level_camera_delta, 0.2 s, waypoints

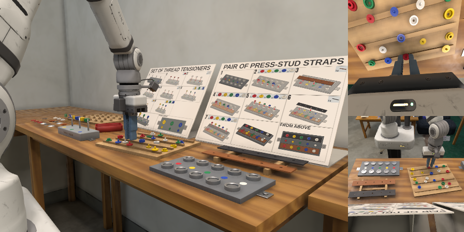R -133 167 810, 0 100 0, 68 0 -73, 14. Camera 212, 0 13 99, 100 2 0

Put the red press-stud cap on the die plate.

R500510500500500499500
